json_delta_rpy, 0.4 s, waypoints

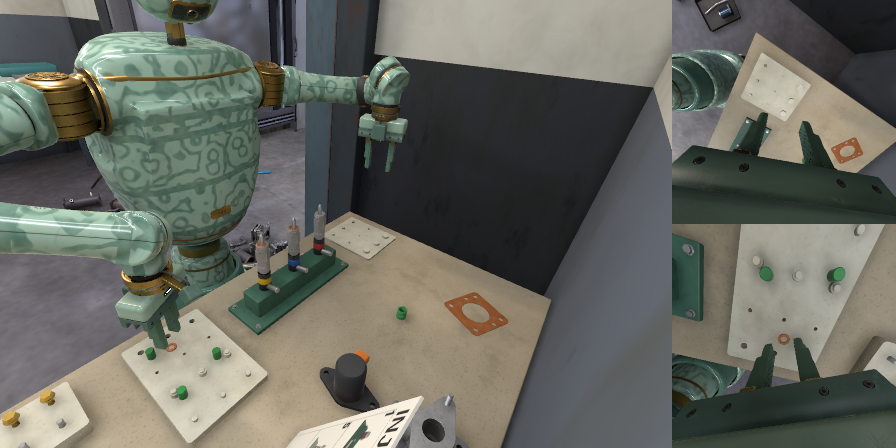R 378 -272 51, 0 0 -100, 49 -87 0, 28. L 429 307 231, 0 0 -100, 95 31 0, 45. Base. Camera 843 -406 543, -52 68 -52, 77 63 6

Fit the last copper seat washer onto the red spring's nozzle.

{"right": {"position": {"x": -0.1, "y": -0.1, "z": -26.8}, "rotation": {"roll": 0.2, "pitch": -0.2, "yaw": 0.3}}, "left": {"position": {"x": -0.3, "y": -0.1, "z": 0.1}}, "base": {"forward": 0.0, "left": 0.1, "turn_left": 0.0}}
